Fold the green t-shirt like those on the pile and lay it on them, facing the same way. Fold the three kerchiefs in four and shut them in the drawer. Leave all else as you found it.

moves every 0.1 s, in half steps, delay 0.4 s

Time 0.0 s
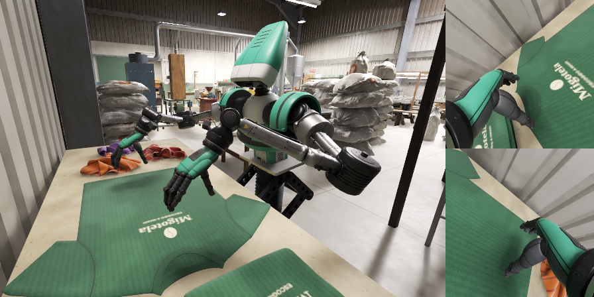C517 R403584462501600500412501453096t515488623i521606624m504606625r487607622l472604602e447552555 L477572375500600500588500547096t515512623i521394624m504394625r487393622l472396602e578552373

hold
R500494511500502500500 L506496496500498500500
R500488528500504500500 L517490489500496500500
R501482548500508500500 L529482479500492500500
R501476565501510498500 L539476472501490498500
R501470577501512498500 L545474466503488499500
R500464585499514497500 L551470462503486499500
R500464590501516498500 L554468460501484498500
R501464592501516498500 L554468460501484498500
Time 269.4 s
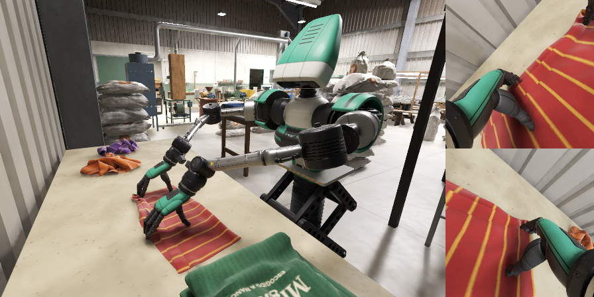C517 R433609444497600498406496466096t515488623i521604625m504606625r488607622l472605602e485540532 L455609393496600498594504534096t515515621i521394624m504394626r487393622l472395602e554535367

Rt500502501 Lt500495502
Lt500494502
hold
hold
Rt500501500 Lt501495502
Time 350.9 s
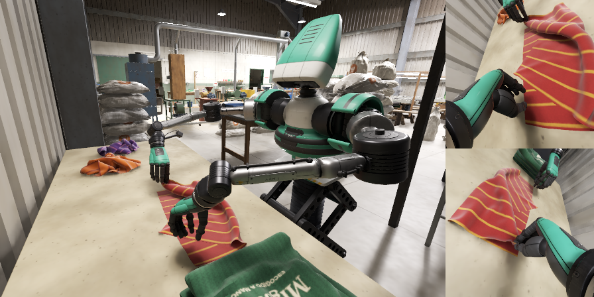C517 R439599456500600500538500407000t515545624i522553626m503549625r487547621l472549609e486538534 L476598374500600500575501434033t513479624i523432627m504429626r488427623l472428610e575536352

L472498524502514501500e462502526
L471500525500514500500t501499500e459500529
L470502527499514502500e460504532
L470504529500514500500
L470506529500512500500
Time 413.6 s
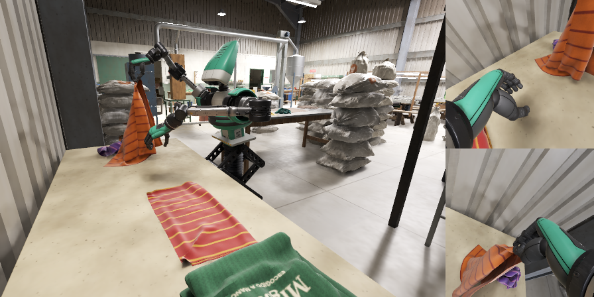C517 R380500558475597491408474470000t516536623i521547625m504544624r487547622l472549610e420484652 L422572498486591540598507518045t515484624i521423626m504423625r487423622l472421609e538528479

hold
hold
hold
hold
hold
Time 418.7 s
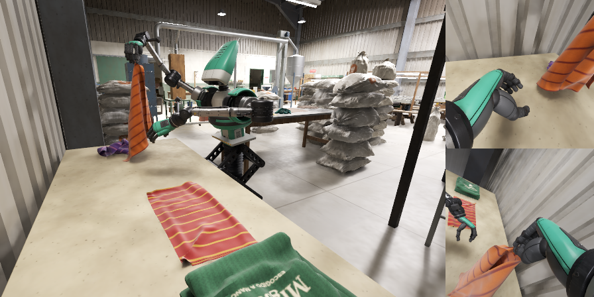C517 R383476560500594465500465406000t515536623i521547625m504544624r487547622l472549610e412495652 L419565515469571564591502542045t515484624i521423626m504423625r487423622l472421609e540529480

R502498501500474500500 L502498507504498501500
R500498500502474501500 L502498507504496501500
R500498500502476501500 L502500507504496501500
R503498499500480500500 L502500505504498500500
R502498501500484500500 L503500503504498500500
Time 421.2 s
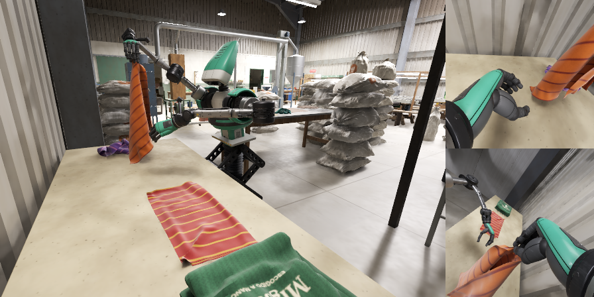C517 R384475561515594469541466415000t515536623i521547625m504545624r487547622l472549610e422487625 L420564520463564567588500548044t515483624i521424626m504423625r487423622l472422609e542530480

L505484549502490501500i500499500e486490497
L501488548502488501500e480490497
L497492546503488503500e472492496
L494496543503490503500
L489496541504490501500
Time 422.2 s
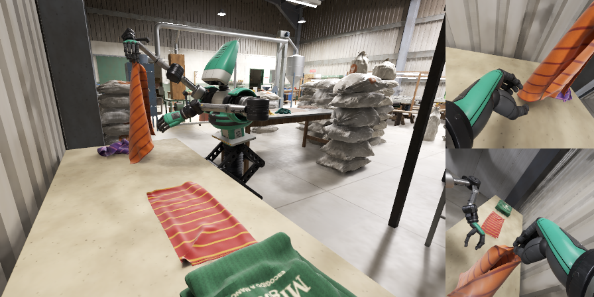C517 R384475561515594469541466415000t515536623i521547625m504545624r487547622l472549610e422487625 L420557543450561561577500564040t515480624i521426625m504425625r487425622l472423609e531527479

L475518531501490503500e436504510
L475518527502490501500
L479516522502492501500
L485514518
L492508510499498502500
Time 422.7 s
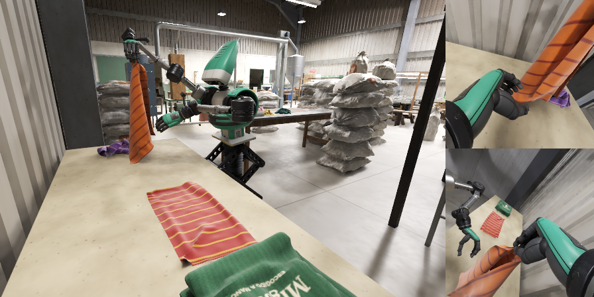C517 R384475561515594469541466415000t515536623i521547625m504545624r487547622l472549610e422487625 L414560553442558557571500571040t515480624i521426625m504425625r487425622l472423609e514529480

hold
hold
L496500500
L491504501
L488508504
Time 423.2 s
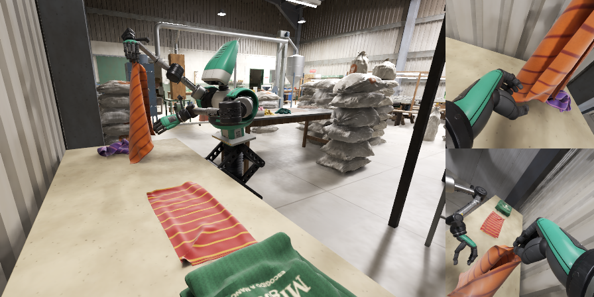C517 R384475561515594469541466415000t515536623i521547625m504545624r487547622l472549610e423487624 L410563557439557555567501574040t515480624i521426625m504425625r487425622l472423609e506531482

L485510507
L482510508
L483510511
L484512513
L486512514
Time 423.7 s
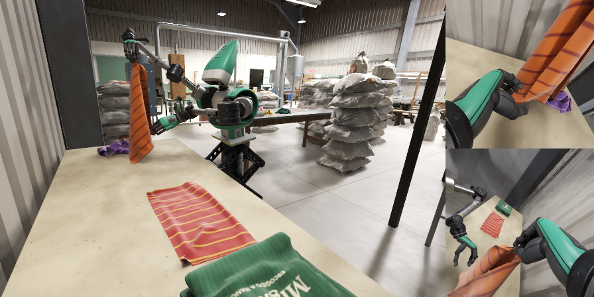C517 R384475561515594469541466415000t515536623i521547625m504545624r487547622l472549610e423487624 L408564558439557555567501574040t515480624i521426625m504425625r487425622l472423609e505532483

L486512514e477502510
L487512517e475500510
L488512515
L491512514
L492510510
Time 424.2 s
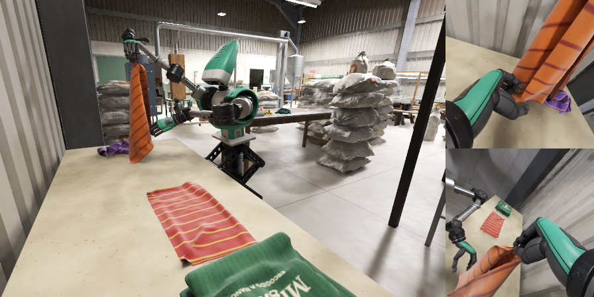C517 R384475561515594469541466415000t515536623i521547625m504545624r487547622l472549610e423487624 L403568561439557555567500574040t515480624i521426625m504425625r487425622l472423609e497534486

L495506509
hold
L501500503
hold
hold
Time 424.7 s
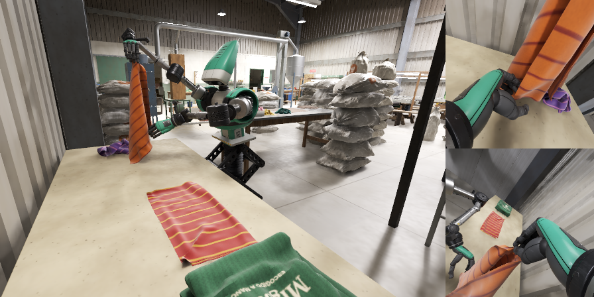C517 R384475561515594469541466415000t515536623i521547625m504545624r487547622l472549610e423487624 L400571565439557555567501574040t515480624i521426625m504425625r487425622l472423609e493536488

hold
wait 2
Lt500497500i500504500m500504500r500504500l501505500
L500500500t500496500i500505500m500505500r500505500l501506500
Lt500496500i500505500m500505500r500505500l500506500
Lt500496500i500505500m500505500r500505500l500505500
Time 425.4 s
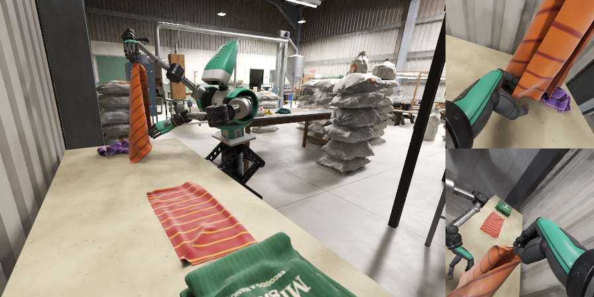C517 R384475561515594469541466415000t515536623i521547625m504545624r487547622l472549610e423487624 L400571565439557555567501574040t515480624i521426625m504425625r487425622l472423609e493536488

Lt500497500i500505500m500505500r500505500l500505500
L500498500t500496500i500505500m500505500r500505500l500505500
Lt500496500i500505500m500505500r500505500l500505500
Lt500496500i500505500m500505500r500505500l500504500
L500500500t500496500i500505500m500505500r500505500l500504500
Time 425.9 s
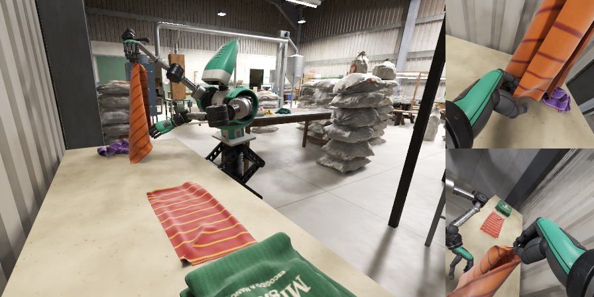C517 R384475561515594469541466415000t515536623i521547625m504545624r487547622l472549610e423487624 L400572565439557555567501574028t515476624i521432625m504432625r487432622l472431609e493536488

Lt500496500i500505500m500505500r500505500l500504500
Lt500496500i500505500m500505500r500505500l500504500
Lt500496500i500506500m500505500r500505500l500504500
Lt499496500i500506500m500505500r500506500l500504500
Lt499495500i500506500m500505500r500505500l500504500
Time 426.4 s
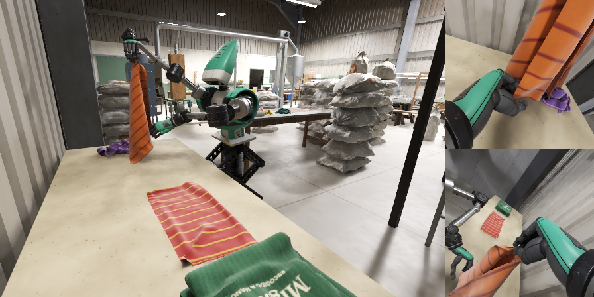C517 R384475561515594469541466415000t515536623i521547625m504545624r487547622l472549610e423487624 L400572565439557555567501574013t515469624i521441626m504441625r487441622l472438609e493536488

Lt500495500m500504500l500504500
Lt500495500m500503500r500502500l500504500
Lt500495500i500505499m500505500r500505500l500505500
Lt500494500l501505500
Lt500493499
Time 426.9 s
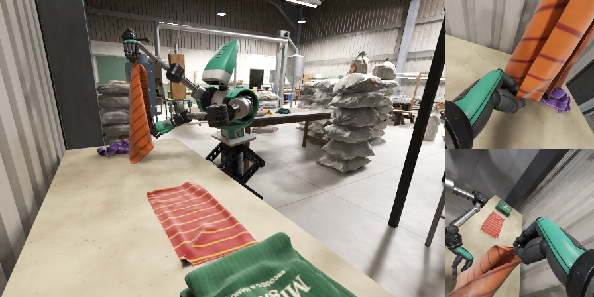C517 R384475561515594469541466415000t515536623i521547625m504545624r487547622l472549610e423487624 L400572565439557555567501574000t515463624i521449626m504448626r487449622l472445609e493536488

Lt501486495i499508497m501504497
Lt503471487i498516493m501509495l500501500
Lt505460478i497524489m501512493
Lt506458477i498524488m501512493
hold
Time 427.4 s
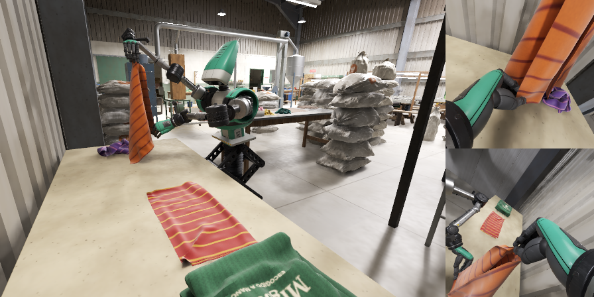C517 R384475561515594469541466415000t515536623i521547625m504545624r487547622l472549610e423487624 L400572565439557555567501574000t515462626i522449626m504451626r487453622l473451609e493536488

L500500500
hold
L499500497
hold
hold
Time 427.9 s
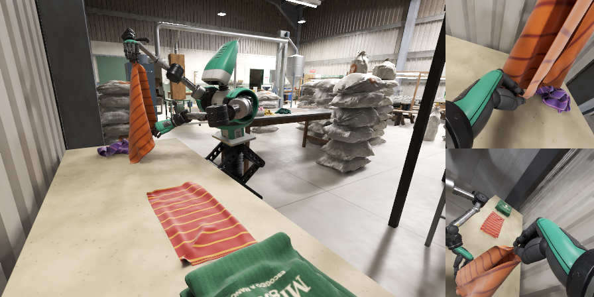C517 R384475561515594469541466415000t515536623i521547625m504545624r487547622l472549610e423487624 L400571565439557555567501574000t513460625i521451625m506450626r487454622l472451609e493536488

L500500500
hold
L498500499
hold
hold
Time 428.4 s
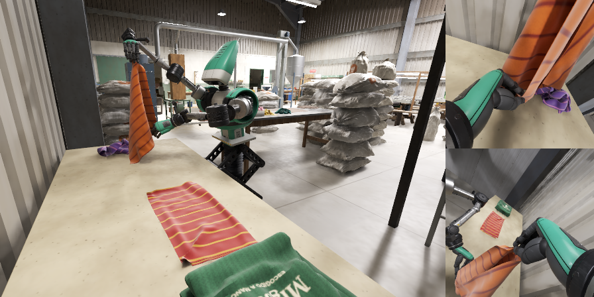C517 R384475561515594469541466415000t515536623i521547625m504545624r487547622l472549610e423487624 L399571565439557555567501574000t512459625i521452625m506450626r487454622l472451609e493536488

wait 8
R502498501500502500500e480512524 L507496488499500497500
R502498501500504500500 L514492475497502497500
R504498506500508500500 L519488467496504499500
R509500505500510500500 L524484460494504498500e549478478
R511502506498512499500 L529480451493504497500e558472477
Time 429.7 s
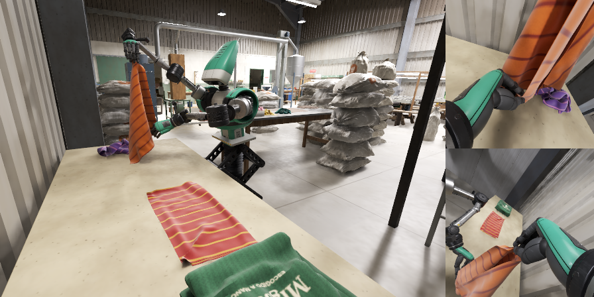C517 R384475560515594469541466415000t515536623i521547625m504545624r487547622l472549610e421488626 L399571564439558555567500574000t512459625i521452625m506450626r487454622l472451609e494535487

R512502507498514499500 L533478446491504496500e566474478
R512504507500514500500 L533476446491506495500e569478481
R513502505500512500500 L531472447493506495500e570478486
R512504507500512500500 L533472448493506497500
R512504507498514499500 L533470448493506497500
